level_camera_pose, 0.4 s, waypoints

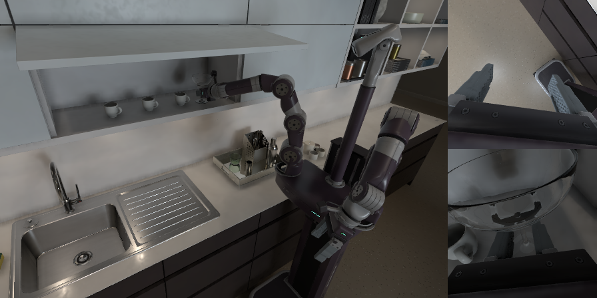R -98 444 1327, -53 34 78, 83 0 56, 33. L 337 661 539, -41 91 -1, 24 12 96, 94. Camera 1042, 3 51 86, 100 -5 0
R475611582447534578583500556033 L584665385459591499524512596094

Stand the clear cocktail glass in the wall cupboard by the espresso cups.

R480611576448534578583500556033
